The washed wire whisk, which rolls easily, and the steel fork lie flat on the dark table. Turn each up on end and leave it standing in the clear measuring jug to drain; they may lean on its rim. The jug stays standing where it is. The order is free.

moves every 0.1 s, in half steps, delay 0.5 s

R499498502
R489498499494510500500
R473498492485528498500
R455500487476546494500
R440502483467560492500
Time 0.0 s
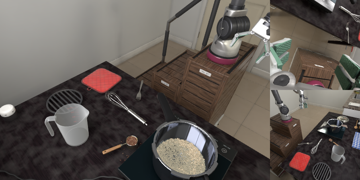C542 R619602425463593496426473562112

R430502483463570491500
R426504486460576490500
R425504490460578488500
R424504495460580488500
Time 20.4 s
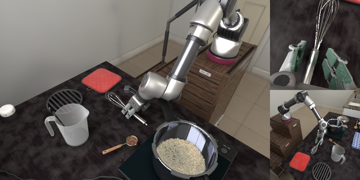C542 R499668401468590530568500574052

R501496502500500500460
R501496502500500500471
hold
hold
hold
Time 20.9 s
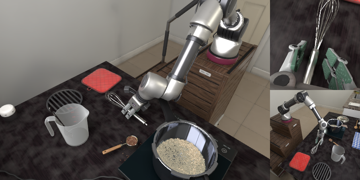C542 R499668401468590530568500574049

hold
R494468508
R486436510499504502500
R476402510490516511500
R468386504481528523500
R460374498475534531500
R454372489471536532500
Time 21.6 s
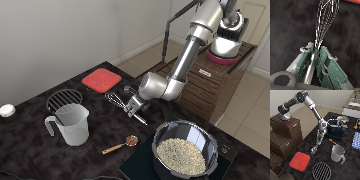C542 R499668401468590530568500574019

R448376483467538531500
R444382475462538530500
R440390468460534529500
R439396462458532528500
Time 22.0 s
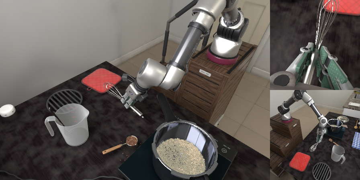C542 R495651403464589528574510566019

R438406458453532525500
R439414456450530521500
R439424456449528517500
R438430454448526515500
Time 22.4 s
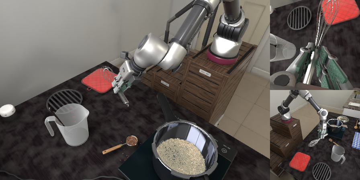C542 R485627399451585519583540539019

R438440454445524512500
R438448454443522511500
R441456455442520507500
R443464457441520503500
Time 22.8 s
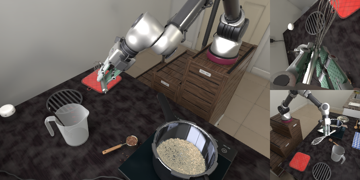C542 R472608390440580506580560503019

R444472459442518499500
R447482462441516495500
R452488467444512492500
R458494474448510489500
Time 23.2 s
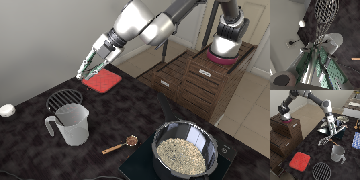C542 R460596380433573489572561465019

R468498479456508489500
R476504486466506490500
R486502495480504495500
hold
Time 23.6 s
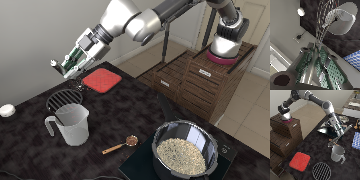C542 R448590371431565470565539435019

hold
hold
hold
hold
